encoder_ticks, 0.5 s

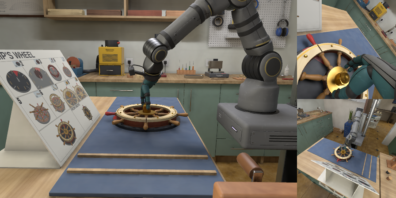R joints -17 23 -6 109 -34 54 111, 468 3 67, -3 14 -99, 20 -97 -14, 60, tips 12 3 104, 18 75 105, 3 75 105. Torso joints 578. Base. Camera 450 808 268, 1 -98 -21, -100 -2 1
1857,2307,1978,3284,1665,2658,3313,60,12,3,104,18,75,105,3,75,105,578,0,0,2048

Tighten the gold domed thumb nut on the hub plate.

1860,2259,1982,3266,1682,2715,3273,60,13,3,104,18,76,105,3,75,105,578,0,0,2048
